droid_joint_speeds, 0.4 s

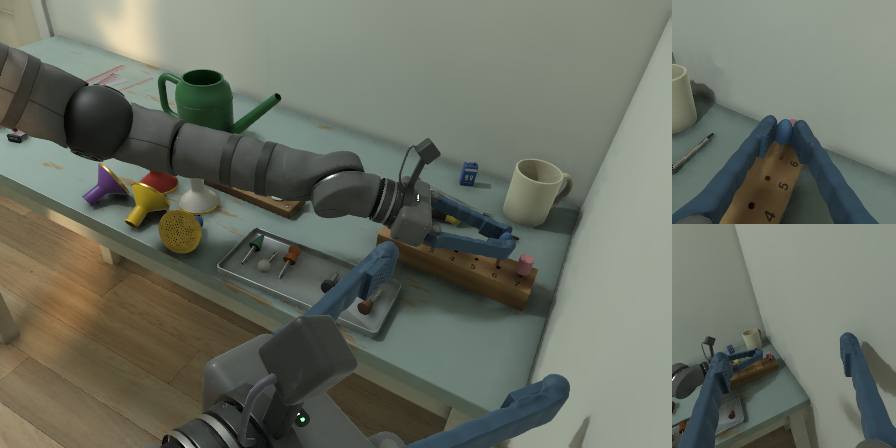R joints 15 76 -27 137 6 -38 -91, 555 -266 1096, 94 33 -11, 33 -94 -4, 124. L joints 51 6 -52 49 -164 12 18, 842 -14 888, 86 -45 -25, -47 -88 -3, 18. Camera 380 -441 1359, 33 71 -63, 93 -37 7

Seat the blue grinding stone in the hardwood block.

[0.00, 0.00, 0.00, 0.00, 0.00, 0.00, 0.00, 0.00, -0.02, -0.06, 0.10, -0.08, 0.23, -0.04, -0.32, 0.92]
